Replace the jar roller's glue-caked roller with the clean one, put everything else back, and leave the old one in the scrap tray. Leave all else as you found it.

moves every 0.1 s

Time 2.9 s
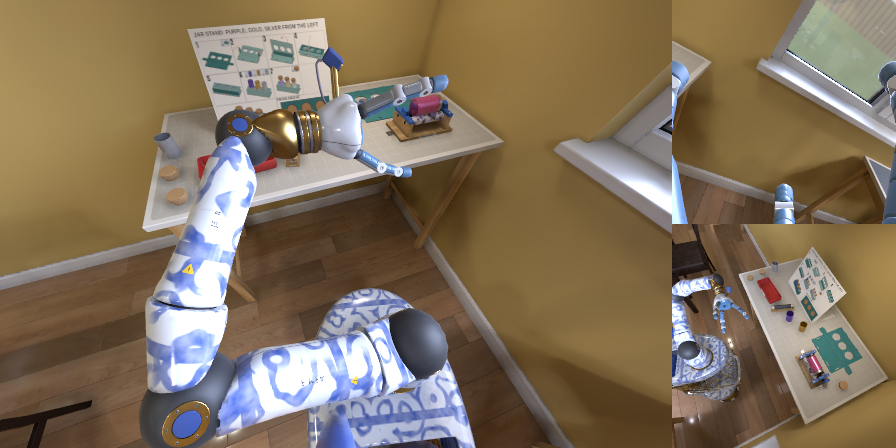C555 R529548337596507528529496404142t500418647i571541647m429541647e459581246

hold
R500498500
R500494500e500494500
R500488500e500487500
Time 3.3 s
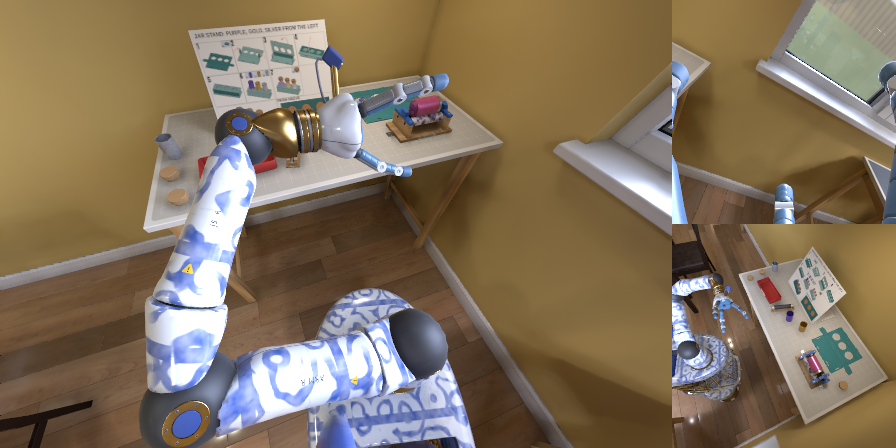C555 R529548337596507528529496404142t500418647i571541647m429541647e459581247

R500482500e500482500
R500477500e500479501
R501474500e501476501
R501475500e501477501
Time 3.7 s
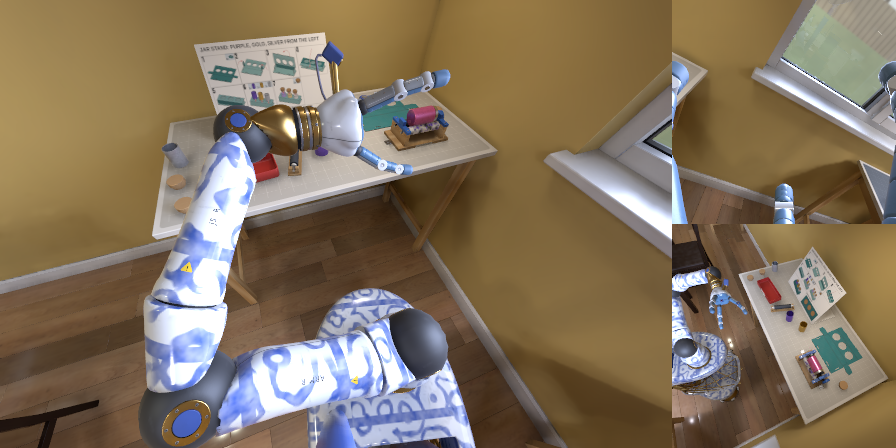C555 R529547337596507528529496404142t500418647i571541647m429541647e459581247

R500479500e500480500
R500481500e500481500
R500482500e500482500
R500482500e500482500
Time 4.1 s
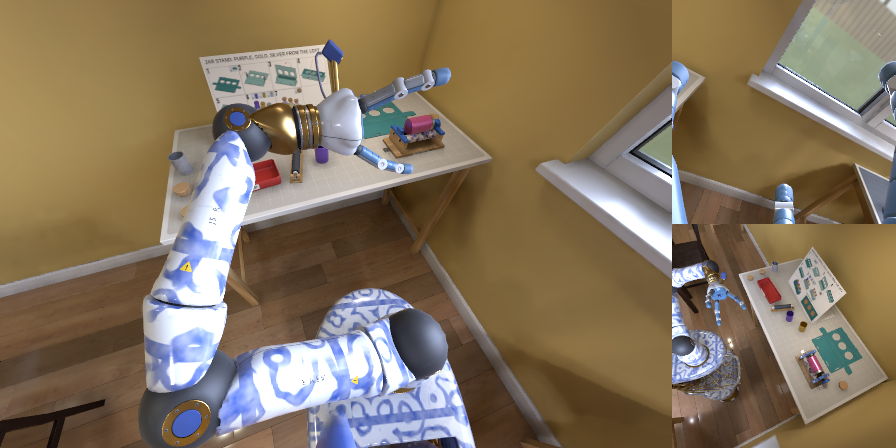C555 R529546336596507528529496404142t500418647i571541647m429541647e459580247

R500481500e500481500
R501481500e500481500
R501482500e499482500
R500480500e499480500
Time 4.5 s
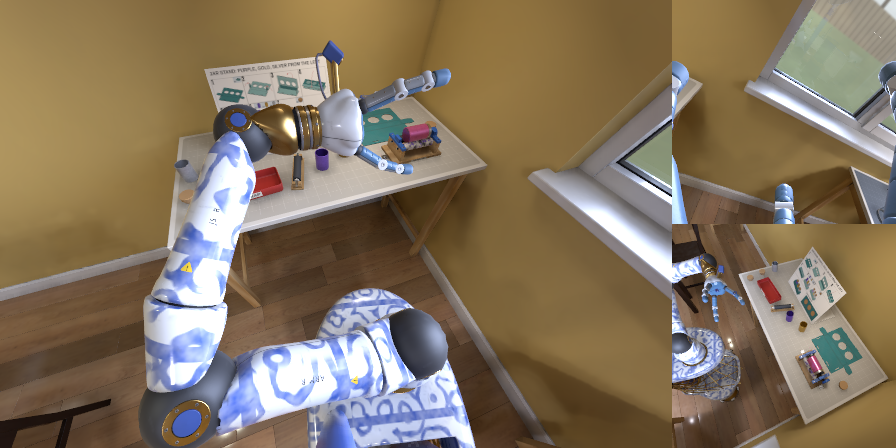C555 R529547336596507528529496404142t500418647i571541647m429541647e459581247

R500478500e500478500
R500478500e500478500
R500479500e500478500
R500480500e500479500
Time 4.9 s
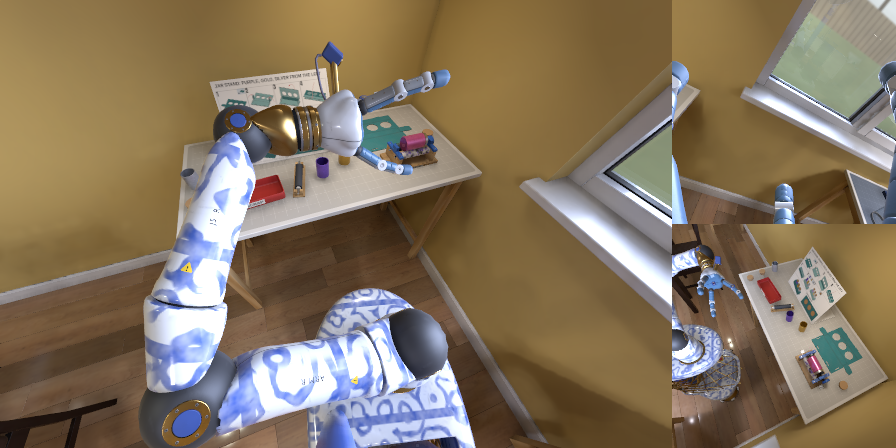C555 R529547336596507528529496404142t500418647i571541647m429541647e459581247

R500483500e500481499
R500488500e499485499
R500494500
hold
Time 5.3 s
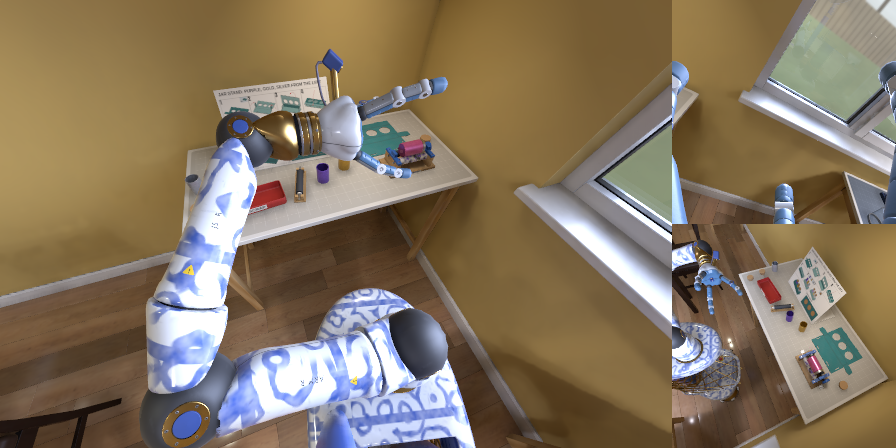C555 R529549336596507528529496404142t500418647i571541647m429541647e459581246

hold
hold
hold
B502499502
B508494508
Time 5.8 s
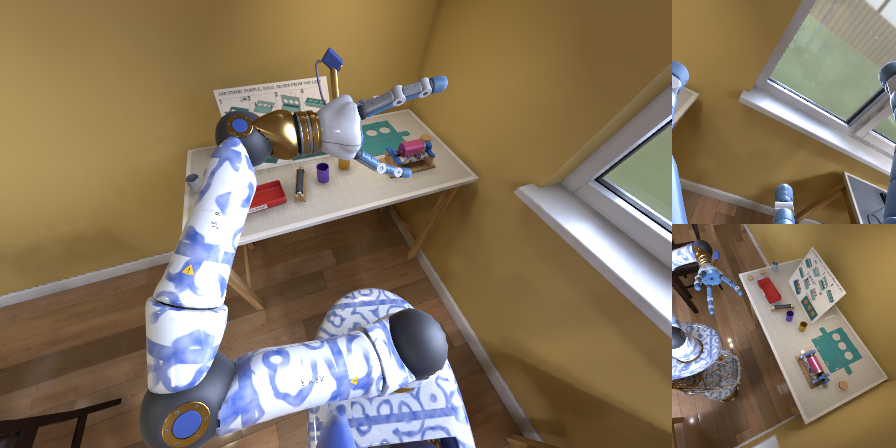C555 R529549337596507528529496404142t500418647i571541647m429541647e459581247

B518487518
B529480528
B537475535
B541472540
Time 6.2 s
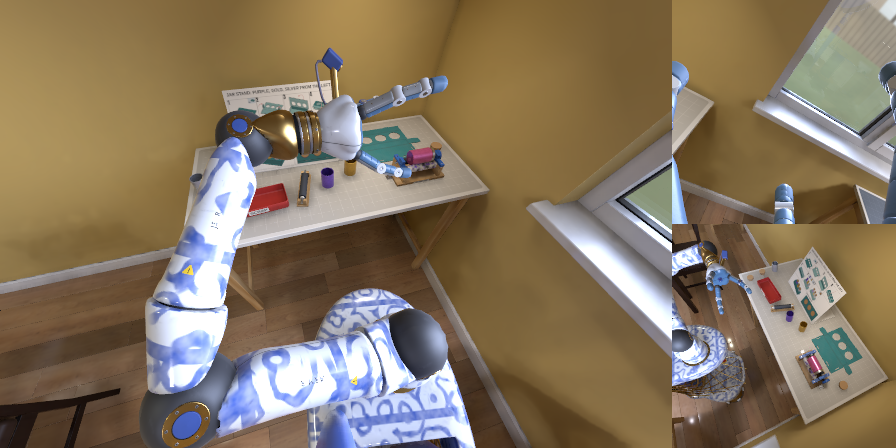C555 R529549336596507529529496404142t500418647i571541647m429541647e459581246

B542471542
R500499500 B542472540
B538475536
B529480529
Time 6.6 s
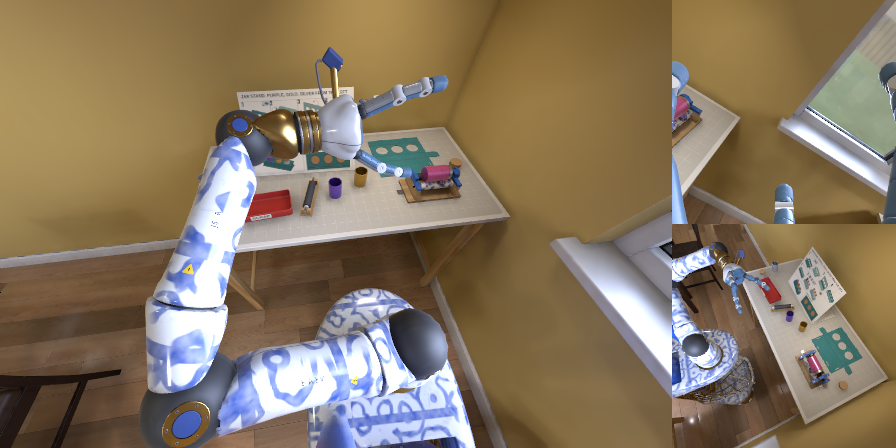C555 R529549337596507528529496404142t500418647i571541647m429541647e459581246

B518487518
B509494508
hold
hold
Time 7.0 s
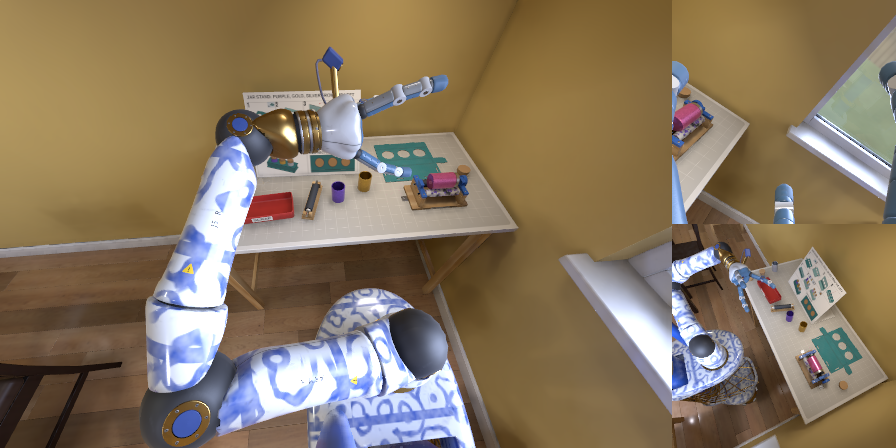C555 R529548337596507528529496404142t500418647i571541647m429541647e459581246

hold
hold
hold
R504503503496499501500t500503500i498499500m502499500
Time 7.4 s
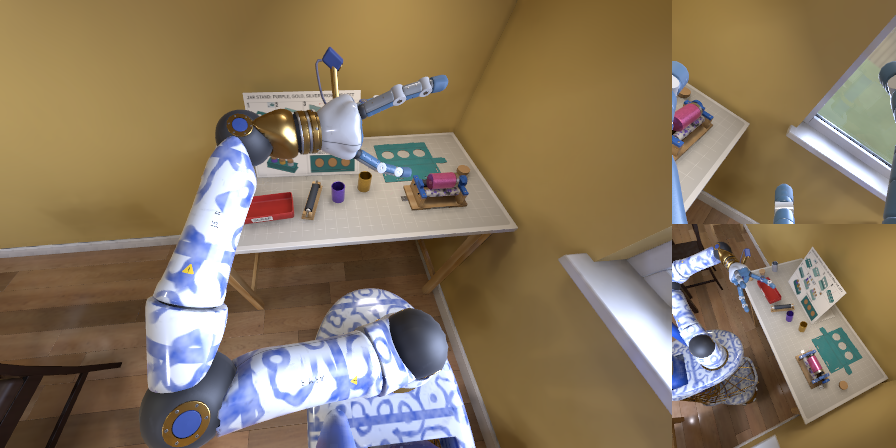C555 R529548337596507528529496404142t500418647i571541647m429541647e459581247

R508507506491498502500t500508500i493496500m507496500
R510510509487497502500t500512500i490494500m510494500
R512513511485496503500t500510500i491495500m509495500
R517517514480494504500t500508500i491495500m509495500
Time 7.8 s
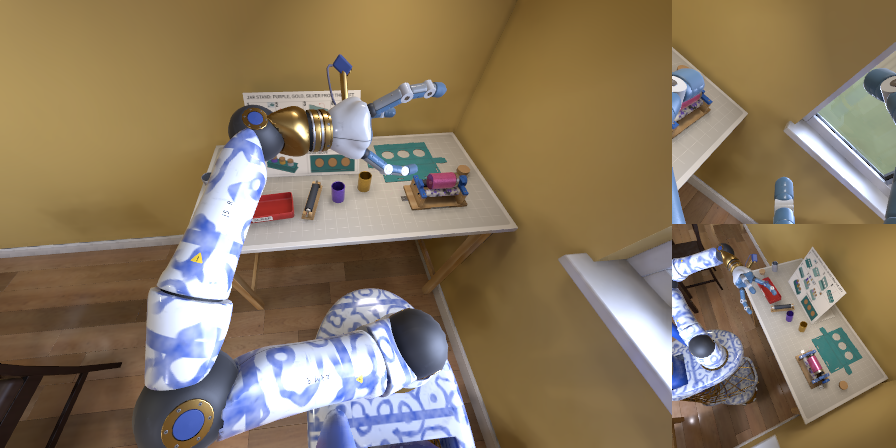C555 R533553340594515530533481408123t500430647i561535647m439535647e462574247

R522521518474491505500t500506500i491495500m509495500
R523523520472488505500t500505500i491495500m509495500
R524524520472487505500t500505500i492495500m508495500
R524524520472486504500t500507500i497498500m503498500
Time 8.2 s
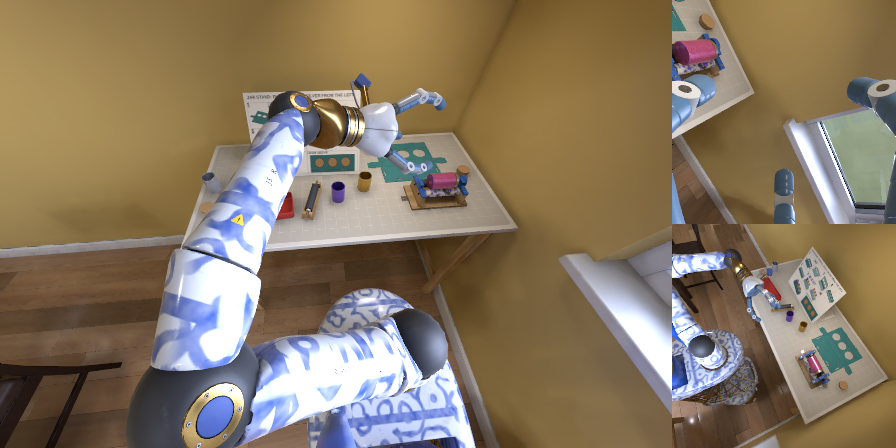C555 R543563349587534534548449428102t500438647i550529647m450529647e473557249

R524524521473484505500t500508500i497498500m503498500
R524523521474483505500t500501500i495497500m505497500
R524523520475482504500t500511499i479488497m521488497e549463514
R523523520477480504500t500501500i500500499m500500499
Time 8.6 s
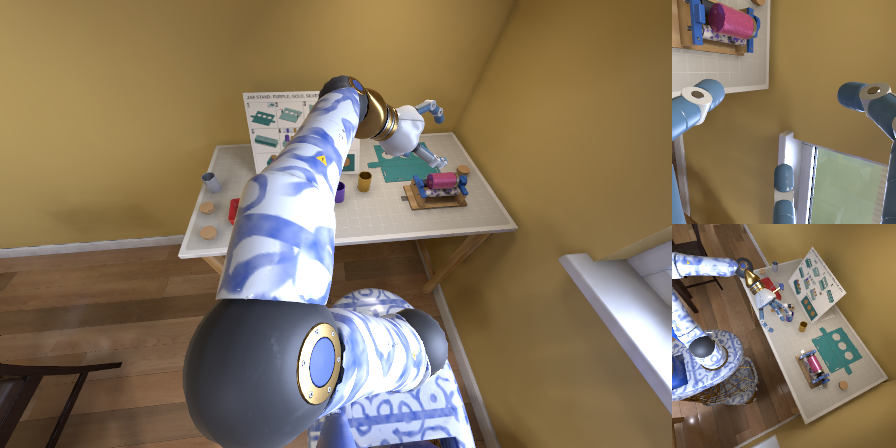C555 R553575358576554536565431467084t500445647i541524647m459524647e492540255

R524524520478479504500t500501500i505503500m495503500
R524524521479479504500
R524523521480477504500
R525524521480476503500
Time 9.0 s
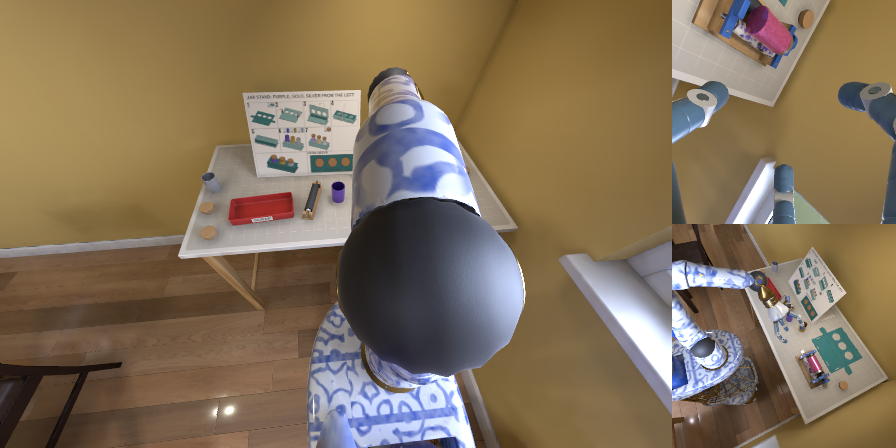C555 R563586367560571537572432513090t500446647i546526647m454526647e516529263

R524524521482475503500
R524524522483474504500
R525524521484474504500
R525524521486473504500
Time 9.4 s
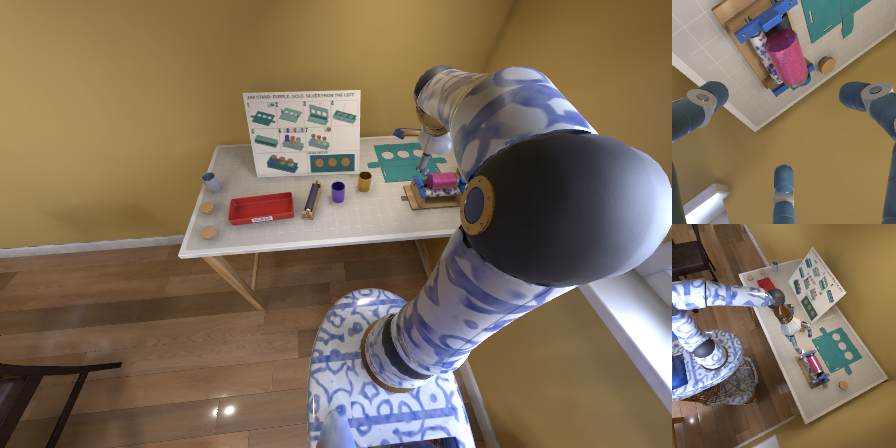C555 R573597376541584535562446557091t500446647i546527647m454527647e538527275

R524524521488472504500
R524523521489471504500e552514523
R525524521490471504500e557519523
R526524521492471505500e557525523
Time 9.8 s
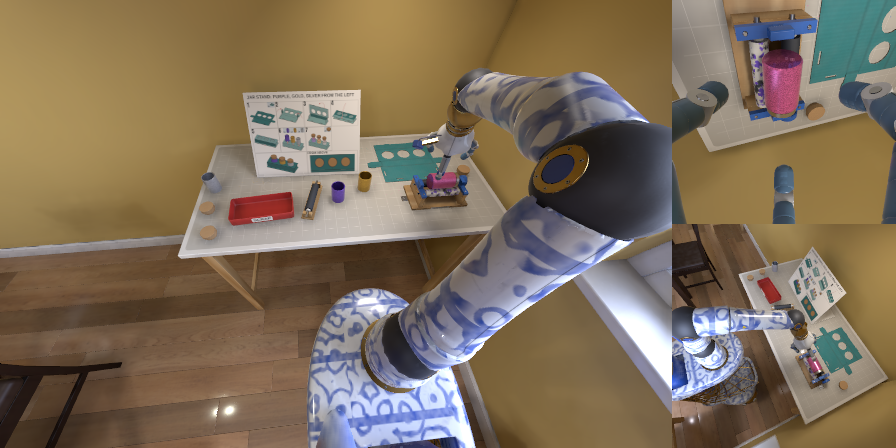C555 R583608385521592532534462586091t500446647i546527647m454527647e561533286

R524524520493471505500e553530523
R519519516496476504500
R514514512498483503500
R509509508499488502500
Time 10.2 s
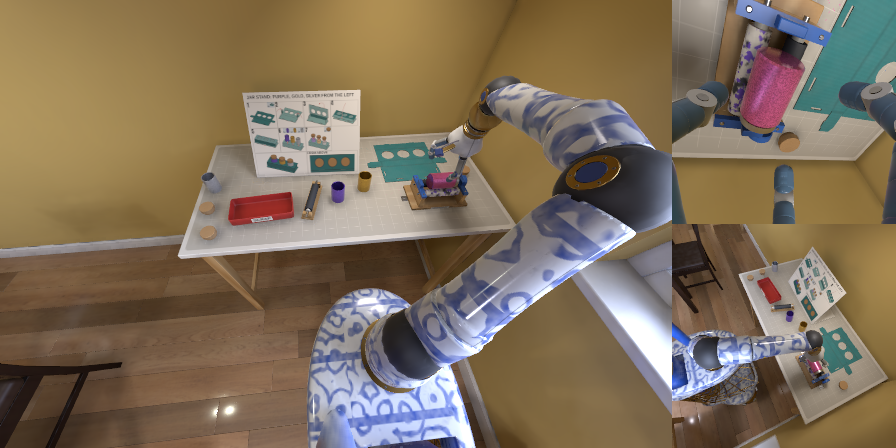C555 R591617392503596529504471596091t500446647i546527647m454527647e579545294

R507507506499491501500
R506506505499493501500
R505505505499494501500
R503503503500496500500
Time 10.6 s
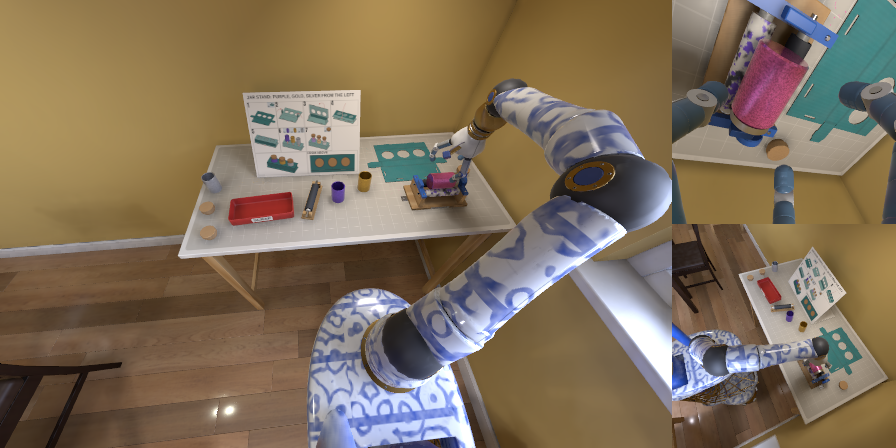C555 R594620395498596527492473596091t500446647i546527647m454527647e584550298

R501501501
hold
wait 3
R500499500
hold
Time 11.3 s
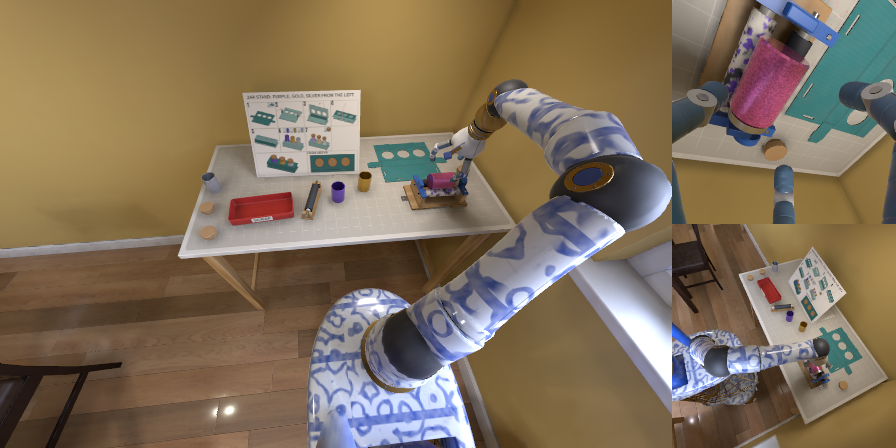C555 R594620395498596527491472596091t500446647i546527647m454527647e584550298

R499499501
hold
R500500500
hold
R501507500
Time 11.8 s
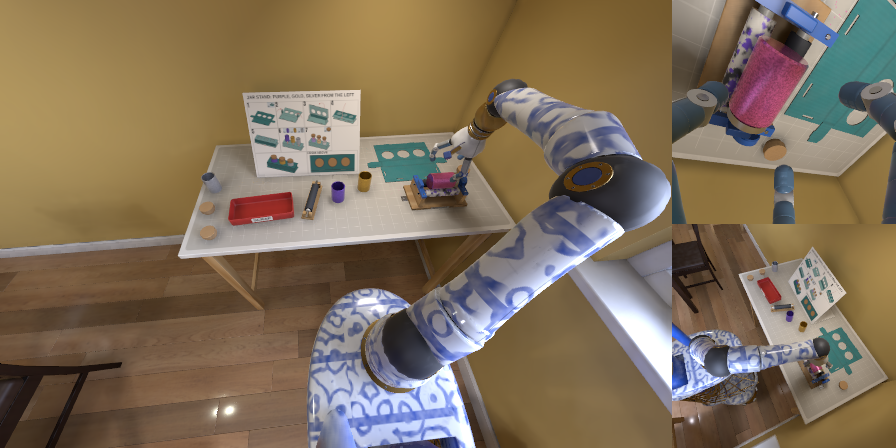C555 R594620395498596527491472596091t500446647i546527647m454527647e584550298

R503519501
R503527503500500501500
R502529504
R501525504
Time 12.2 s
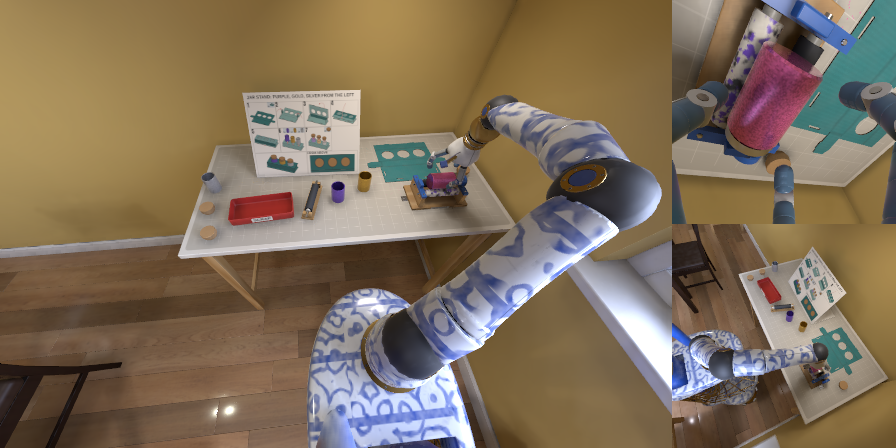C555 R595630396497596527491473596091t500446647i546527647m454527647e586554300

R500521505
R500515504e505508505
R500507502
hold
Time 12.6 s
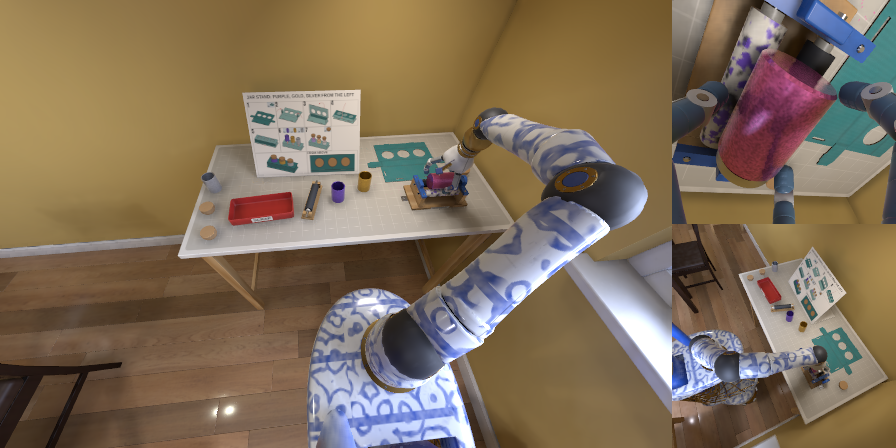C555 R595637398497596527491473596091t500446647i546527647m454527647e588557302

hold
hold
Rt500505500i495497500m505497500
Rt500511500i490494500m510494500
Rt500511500i490494500m510494500
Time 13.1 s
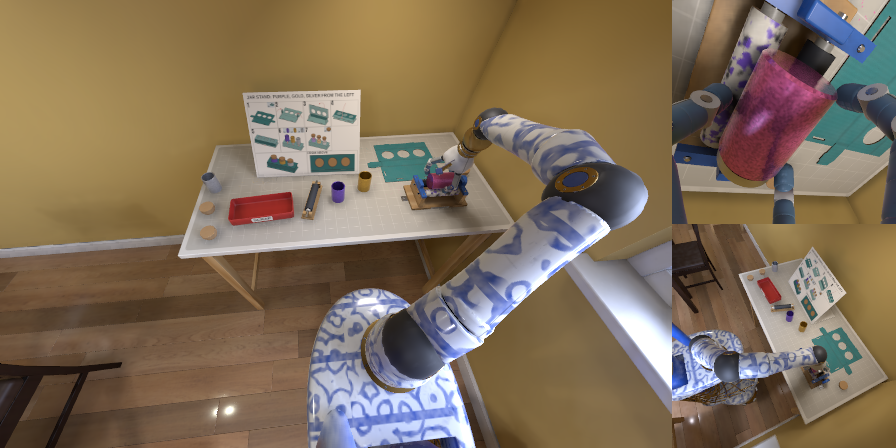C555 R595637398497596527491472596080t500451647i542524647m458524647e588556302

Rt500512500i490494500m510494500
Rt500502500i499499500m501499500
Rt500505499i496496499m505497499
Rt500508498i493494498m509494498
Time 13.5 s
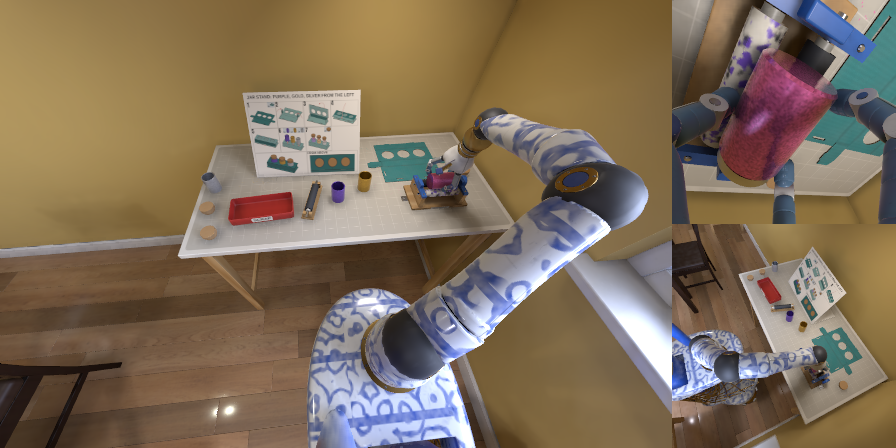C555 R595637398497596527492472596072t500455647i537523647m462522647e588556302

hold
hold
Ri496494499m507493498
hold
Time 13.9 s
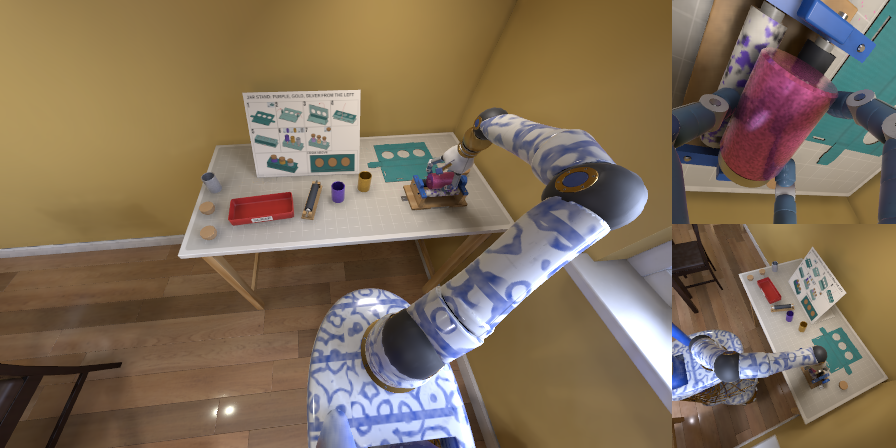C555 R595637398497596527491472596069t500456647i535522646m464522647e588556302

hold
R499484499
R496470498m506492498
R480471491
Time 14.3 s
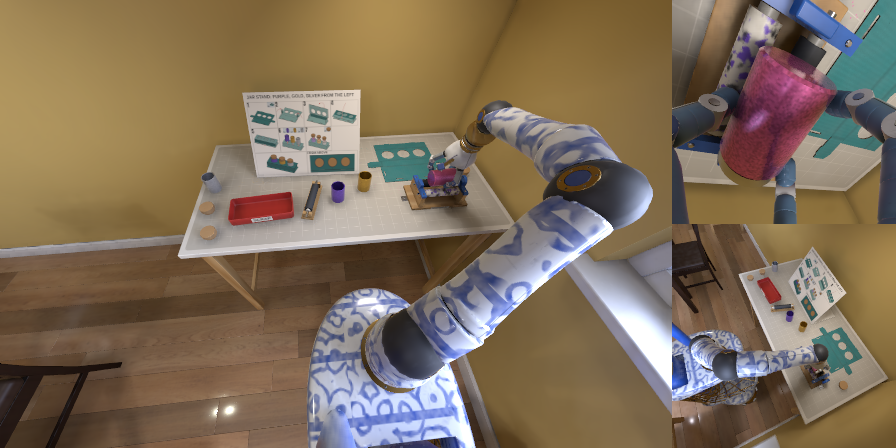C555 R594630397497596528491472596069t500455647i535521646m465522646e586554301

R464480483499500500500m504492499
R454489478499501499500e478475482
R450496476e477476483
R449500476498501500500i498496500m504492499
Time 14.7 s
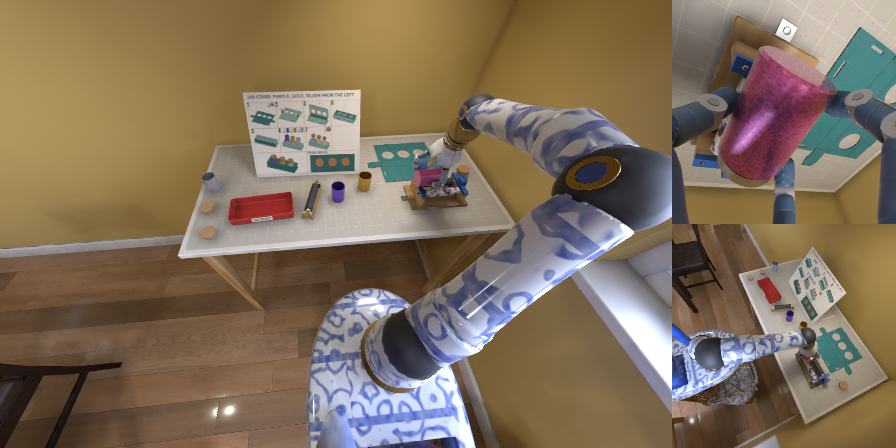C555 R576625389499596528492472596069t500455647i535520646m464521646e577543293

R449500476
R448500476
R449501475499501500500
R450507476
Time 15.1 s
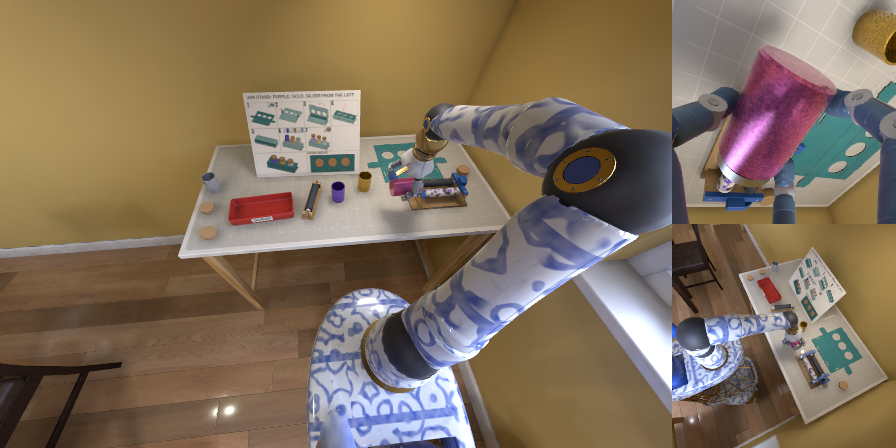C555 R554625379500596526493474596069t500455647i535520647m464521646e563535287

R452515478498501501500e478492495
R458527480498501501500e487498504
R466537484499501500500e493502513
R474540488499501500500i499495499
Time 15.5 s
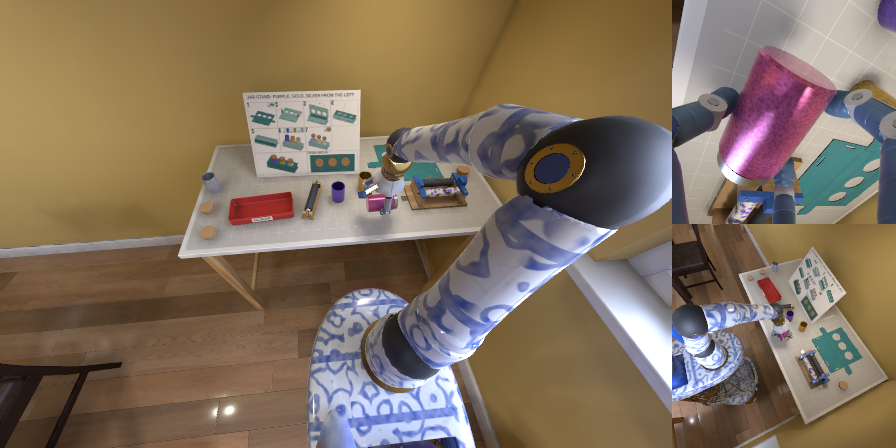C555 R536636370500597525495475597069t500455647i535520647m464521646e556533288

R481539491
R489532494
R496522497
R500511499
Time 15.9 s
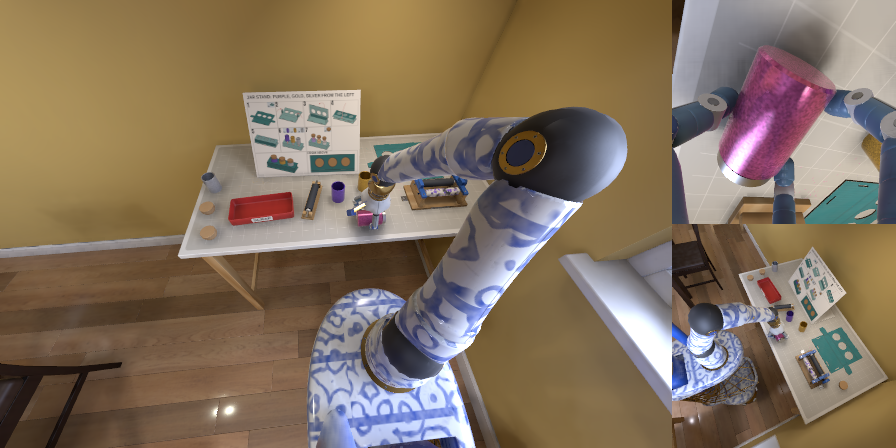C555 R530651368500597524495476597069t500455647i535520646m464521646e555535297

hold
hold
R500500500
hold
hold
Ri500495500
R500500500
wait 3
Rt500508499i500496500m504494499
Rt500504500i500498500m502497500
Rt500499500i501500500m499500500
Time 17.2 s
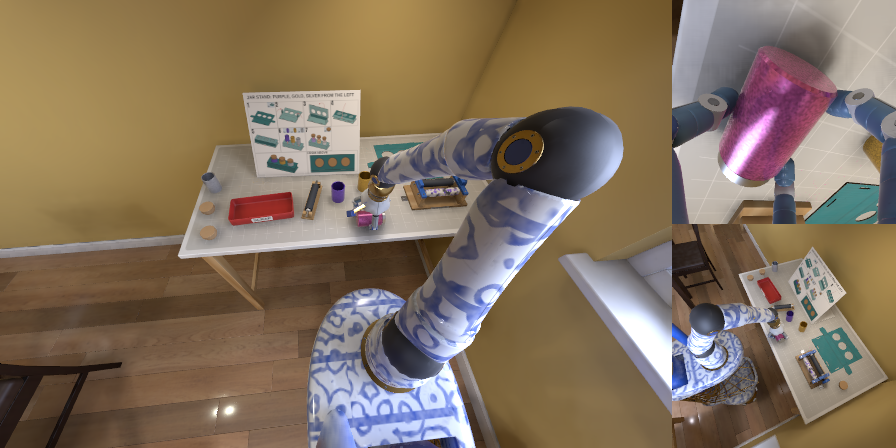C555 R530651368500597524495476597069t500455647i535520646m464522647e555536297

Rm499500500
Rt500498500i502501500m498500500
Rt500498500i503501500m498501500
Rt500497500i504502500m497501500
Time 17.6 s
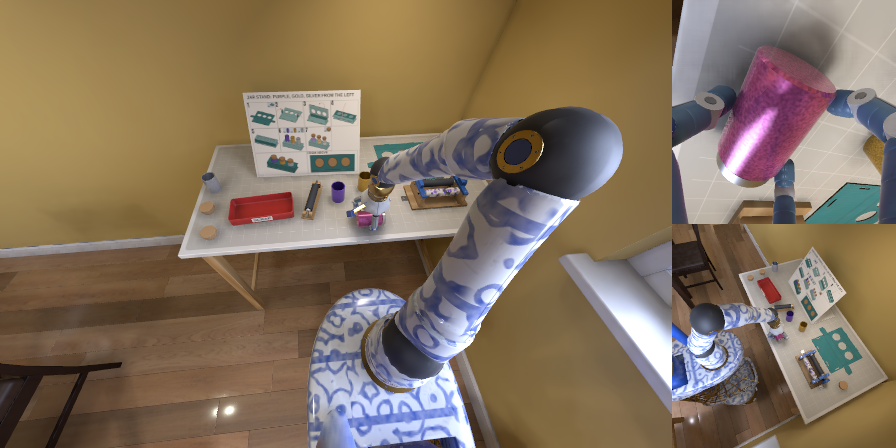C555 R530651368500597524495476597073t500452647i537522646m462522647e555536297

Rt500495500i507504500m494503500
Rt500497500
Rt500499500m496502500
hold
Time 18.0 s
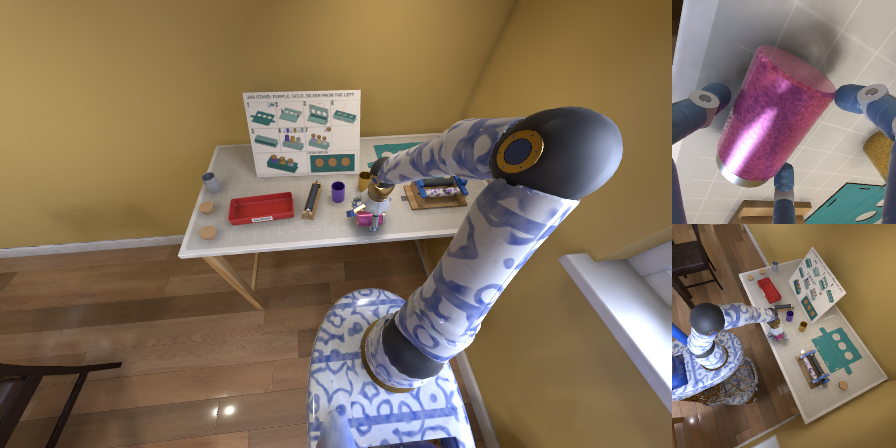C555 R530651368500597524495476597085t500448647i543525646m456525647e555536297

hold
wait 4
R501487496t500503500i497498501m503498500
R504474494500502500500t500509500i492495501m508495500
R516471499500509502500t500512500i490494500m510494500
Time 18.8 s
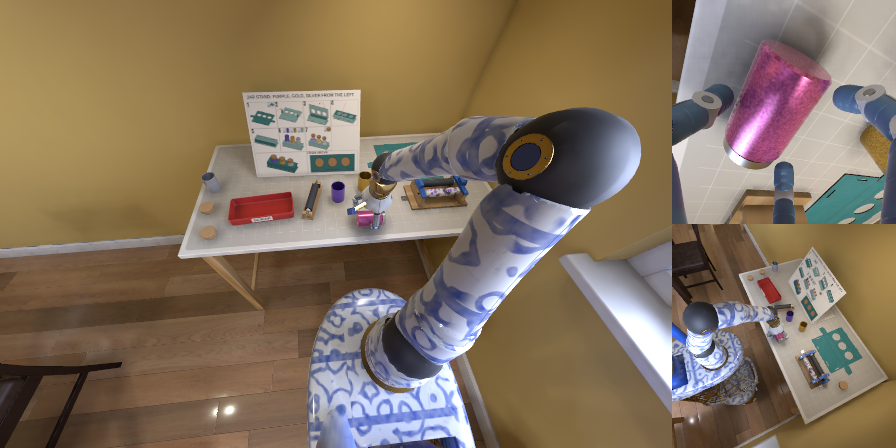C555 R531645366500597525496475597078t500452647i541524647m459523647e554533292

R531475507499518505500t500512500i490494500m510494500
R542481513498523507500t500512500i489494500m511494500
R547486516499524507500t500513500i489494500m511494500
R549491518499524506500t500512500i490494500m511494500e521508505
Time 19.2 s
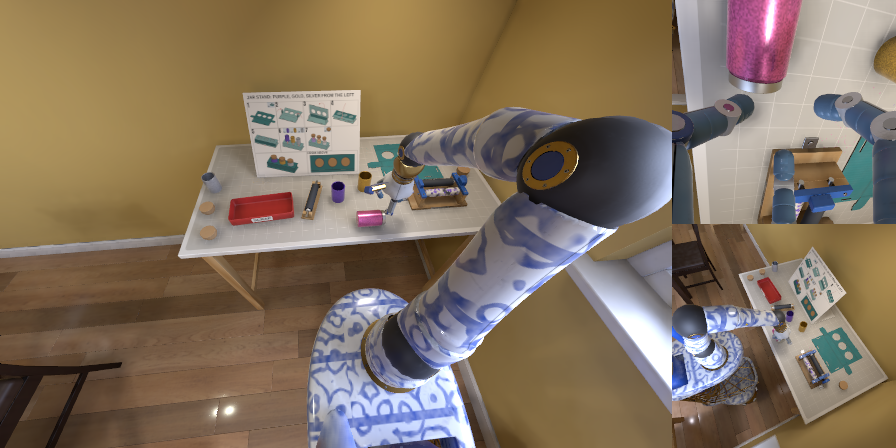C555 R547637371499597523528478593048t500468647i528516647m472516647e557533288

R551492519499524506500t500509497i489494496m510494496
R551493519499524506500t500502500i498499500m501499500
R549494518499524505500t500504499i496497499m504498499
R550495518499525505500t500513495i485491493m515491493
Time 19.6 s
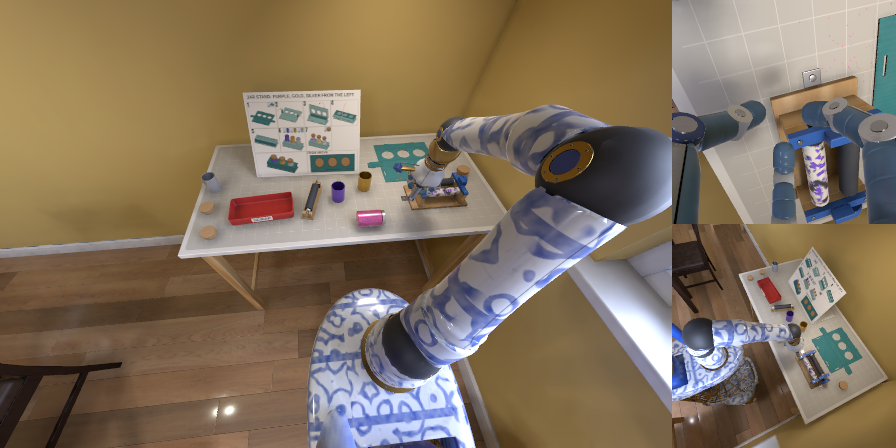C555 R569633379498598521561484577031t500476646i520512646m479512646e567537292

R550495518499525505500t500501500i499499500m501500500
R549495518499524505500t500495502i505503503m495503503e520516514
R549494518499524505500i509505504e521518515
R551494518499524504500m496502502e519519517
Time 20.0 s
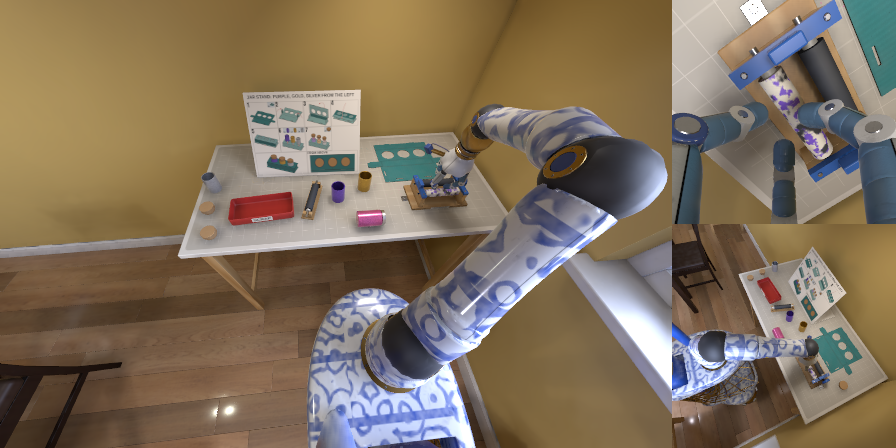C555 R591631386497598520586492550029t500477646i519511646m480511646e575545298

R550495518500524504500e517522519
R547496518500523504500e516524520
R543495516499521504500
R530496511499515503500
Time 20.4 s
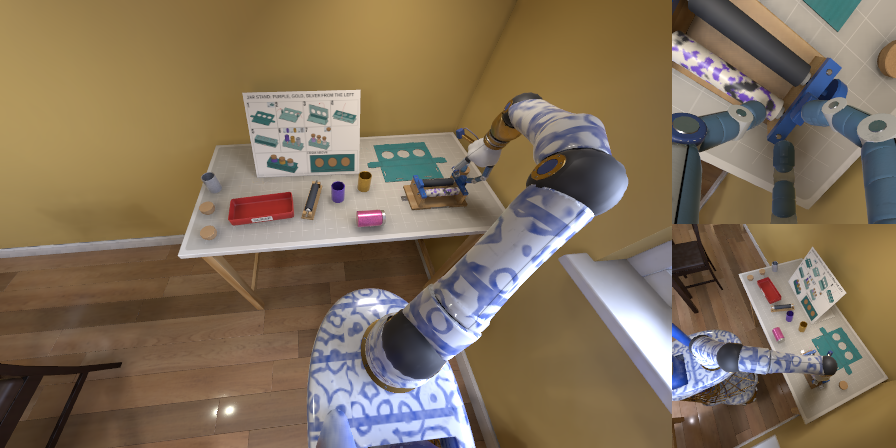C555 R611629394497598519598499518032t500476647i521512646m479512647e583555307

R518498507500509501500
R507499503501504499500
hold
hold
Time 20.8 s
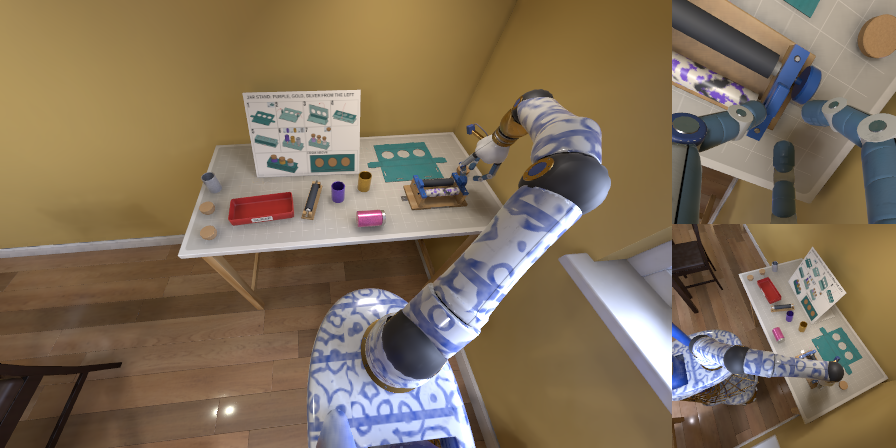C555 R616629395498598519600500510032t500476647i521512646m479512647e584558310

R499510501500500500500
R498520502
R499522503
R499517503
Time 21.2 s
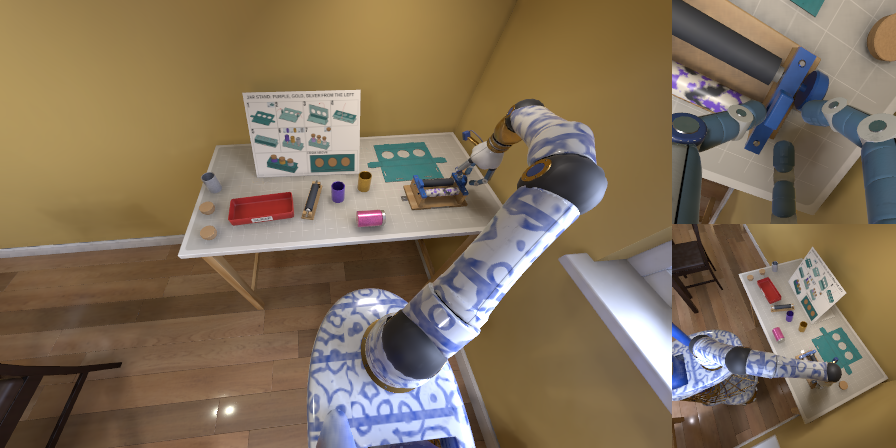C555 R616636396498598519600500509032t500476647i521512646m479512647e585560311

R499510502
hold
hold
hold
Rt500505500i496498500m504497500
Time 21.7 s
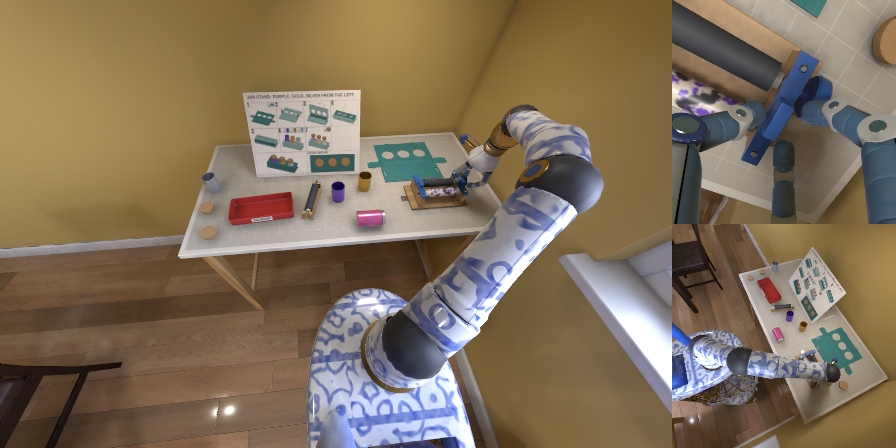C555 R615638397498598519600500510032t500476647i521512646m479512647e585561311

hold
Rt500505500i496498500m505497500
Rt500505500i496498500m505498500
Rt500501500i496498500m505498500
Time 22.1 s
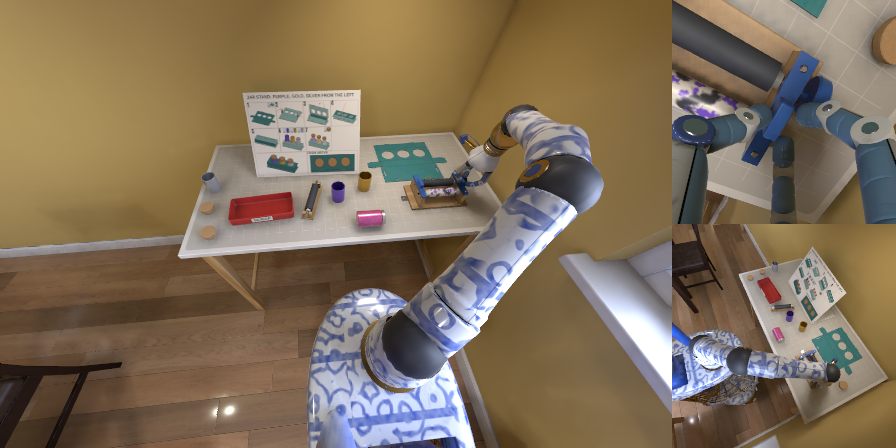C555 R615638397498598519600500510021t500481647i516509646m484509647e585561311

Rt500499500i496498500m505497500
Ri496498500m505497500
Ri496497500m505497499
Ri496497500m506497499
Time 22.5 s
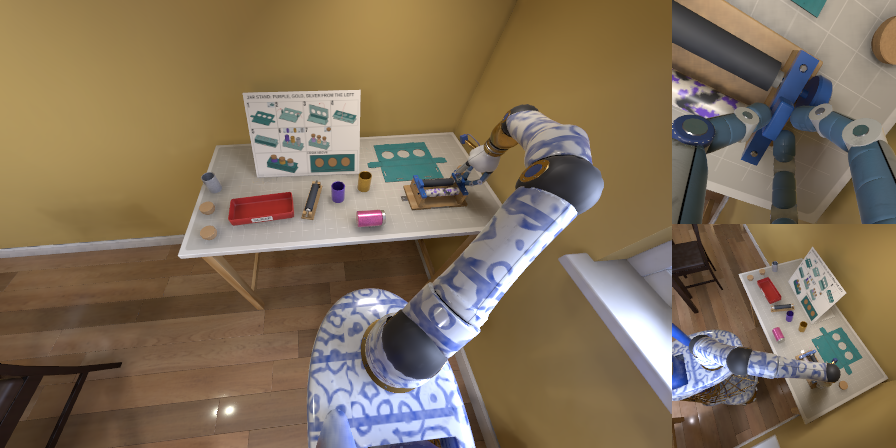C555 R615638397498598519600500510015t500480647i512507647m489507647e585561311

Ri495497500m506496500
Ri500500499
Rt500507497i493496496m507495495
Rt500519491i479487485m521486483
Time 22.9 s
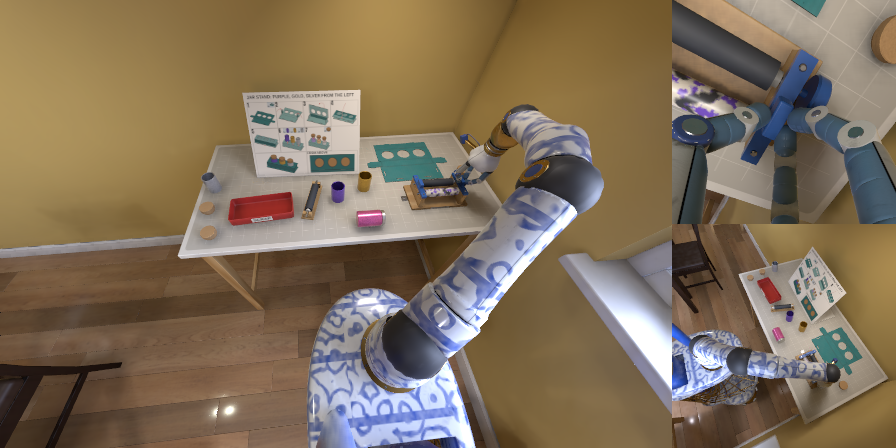C555 R615638397498598519600500510010t500481647i509506646m494505648e585561311

Rt500529483i468481472m531480469
Rt500531480i467479468m533478465
Rt500531480m533478465
Rt500530480i468480467
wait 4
R500498500
hold
hold
R500492500
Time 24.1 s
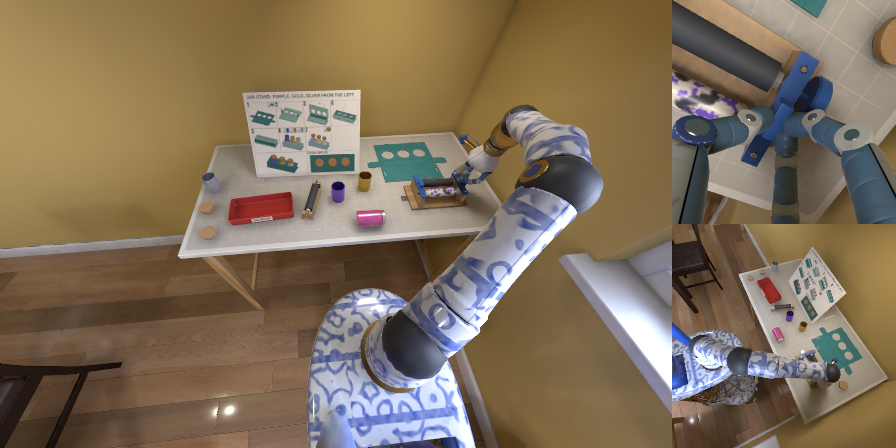C555 R615638397498598519600500510004t500483646i505505645m495505646e585561311

R500485499
R500481499
R502481499
R512488496
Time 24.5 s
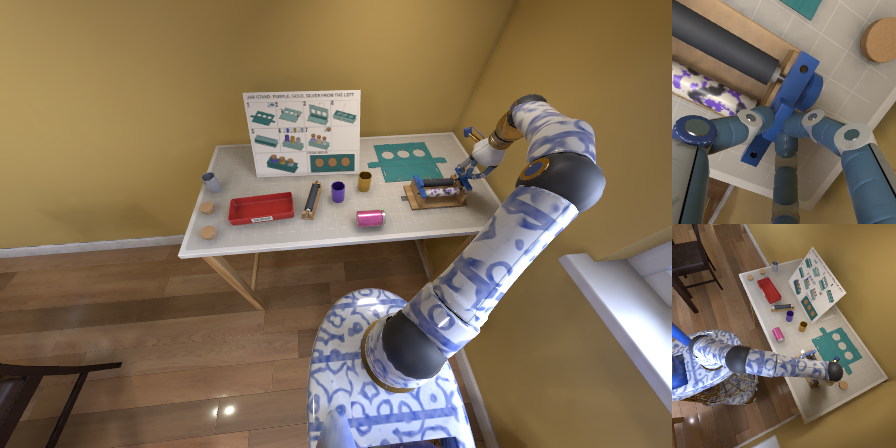C555 R616631396498598519600500510004t500484646i505505645m495505646e584559311

R524497492
R535508490
R540517488
R537527488501501500500e522521497
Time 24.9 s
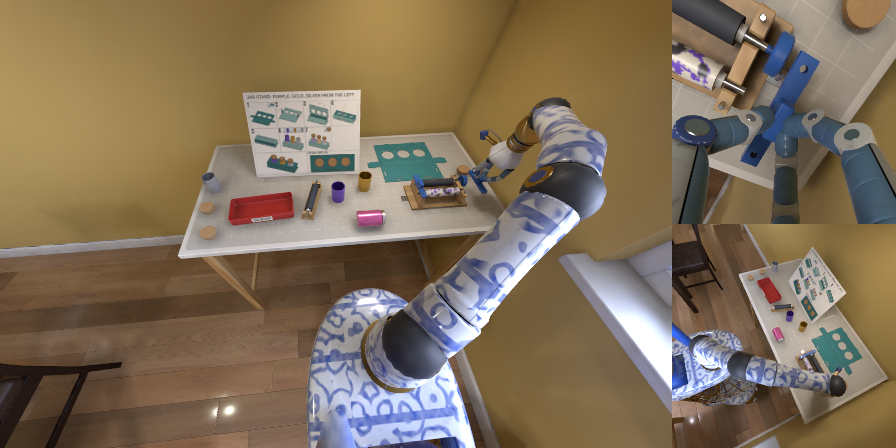C555 R629634392498598519600501510004t500484646i505505645m495505646e589565311

R530533491
R520534494
R512531497
R506524498
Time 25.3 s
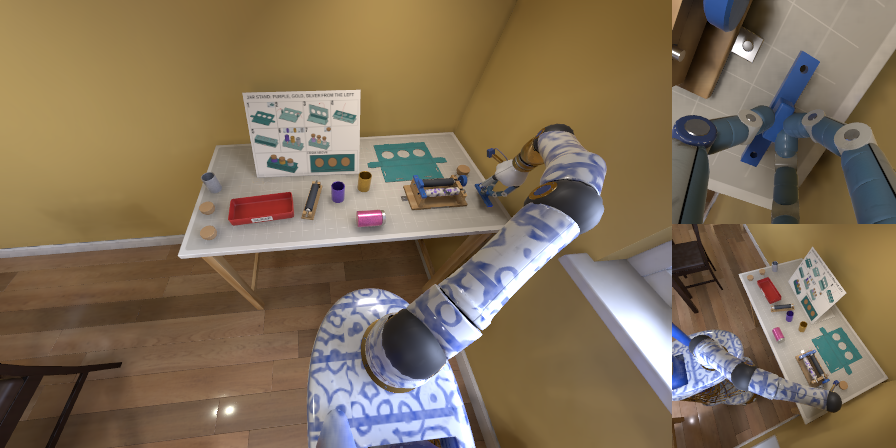C555 R639648389497598520600501509004t500484646i505505645m495505646e596573310

R502518499500500500500
R500510500
hold
hold
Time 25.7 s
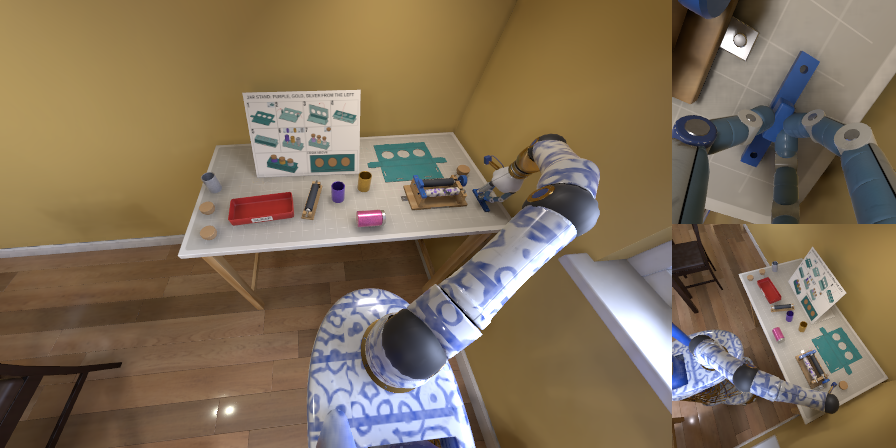C555 R639653389497598520600501509004t500484646i505505645m495505646e597575310

hold
R500500500
R500502500
R500503500
R500500500i468480468m533479465
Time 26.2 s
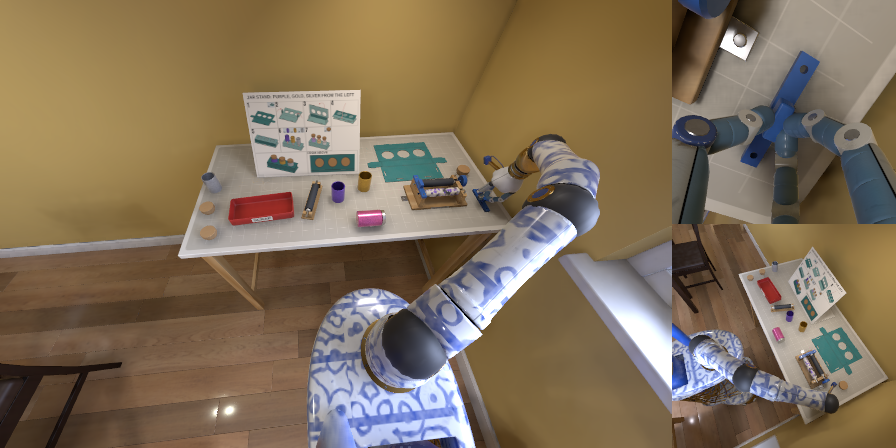C555 R639653389497598520600501509004t500484645i505505645m496505646e597575311

hold
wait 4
Rt500524486i473483476m528482474
Rt500510496i488493493m512492492
Rt500499500i500500501m499500500
